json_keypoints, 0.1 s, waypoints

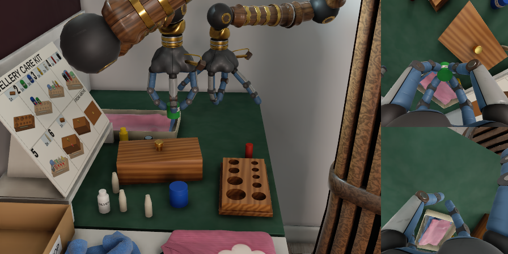R 504 -28 100, 0 0 -100, -32 95 0, 10, tips 0 -15 179, 146 0 157, 0 15 179, -146 0 157. L 463 214 163, 0 0 -100, -75 66 0, 34, tips 0 26 178, 25 0 178, 0 -27 178, -29 0 178. Base. Camera -405 978 652, 65 -62 -44, -70 -72 -1
{"right": {"points": [504.0, -27.8, 220.0, 509.0, -41.7, 100.0, 499.5, -13.5, 100.0], "thumb": [0.0, -14.6, 178.7], "index": [145.6, 0.0, 157.2], "middle": [0.1, 14.7, 178.9], "ring": [-145.8, -0.3, 157.1]}, "left": {"points": [462.7, 213.5, 283.4, 442.7, 231.7, 163.5, 482.9, 196.1, 163.4], "thumb": [0.0, 26.0, 178.0], "index": [24.9, -0.1, 178.1], "middle": [-0.5, -27.3, 178.3], "ring": [-28.6, 0.1, 178.4]}, "base": [0.0, 0.0, 0.000]}

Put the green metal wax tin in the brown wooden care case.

{"right": {"points": [504.8, -27.6, 219.7, 509.9, -41.9, 99.8, 500.1, -13.9, 99.7], "thumb": [0.0, -15.4, 179.5], "index": [145.6, 0.0, 157.1], "middle": [0.1, 15.0, 178.8], "ring": [-145.9, -0.3, 157.0]}, "left": {"points": [463.1, 213.0, 283.2, 448.9, 226.5, 163.1, 478.5, 199.9, 163.2], "thumb": [0.0, 13.2, 171.3], "index": [6.6, 0.0, 168.0], "middle": [-0.4, -8.3, 168.9], "ring": [-7.7, 0.2, 167.4]}, "base": [-17.9, -2.3, 0.106]}
